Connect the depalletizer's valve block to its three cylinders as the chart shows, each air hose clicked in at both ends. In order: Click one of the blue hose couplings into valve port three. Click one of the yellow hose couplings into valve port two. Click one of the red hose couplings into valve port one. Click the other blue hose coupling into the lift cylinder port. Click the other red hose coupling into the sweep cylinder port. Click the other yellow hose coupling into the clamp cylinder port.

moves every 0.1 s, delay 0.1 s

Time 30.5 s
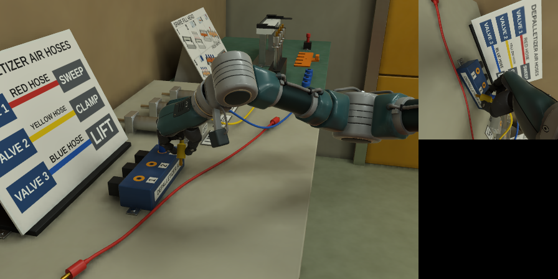C524 R483591450504579561400498510005t516533624i516560625m507545563r490543556l478542551e575580455

R478501508519499498500
R476502510518499498500t502516495i502484495
R477503509516499499500t503519493i503482493
R480504508514499499500t503522492i504479492
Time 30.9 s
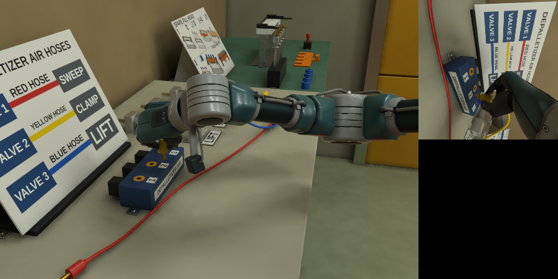C524 R474592454506564577400499509005t517533624i515560625m507545563r490543556l478542551e568579450

R485503506511499499500t502524490i504476489
R489502505508499500500t501521492i503478491
R495502502t501518493i500481492m500500499
R499502500502500500500t501512496i499487495
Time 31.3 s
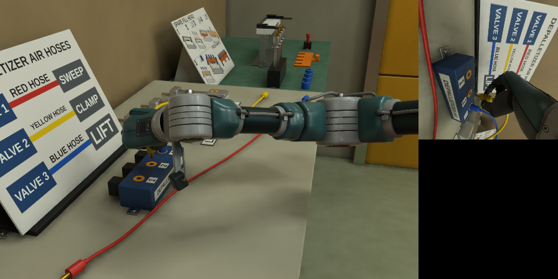C524 R469593457506555584400499508004t517533624i515560625m507545563r490543556l478542551e565579447

hold
hold
Ri502487496
hold
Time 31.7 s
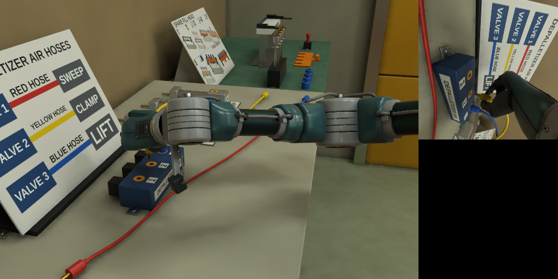C524 R469594457506554584400499508005t517533624i515561625m507545562r490543556l478542551e565580447

hold
hold
hold
hold
hold
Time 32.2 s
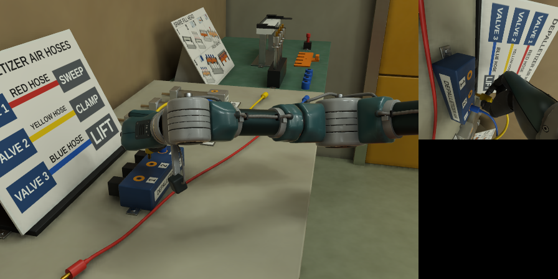C524 R469594457506554584400499508005t517533624i515561625m507545562r490543556l478542551e565580447

hold
hold
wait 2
Rt499512496
hold
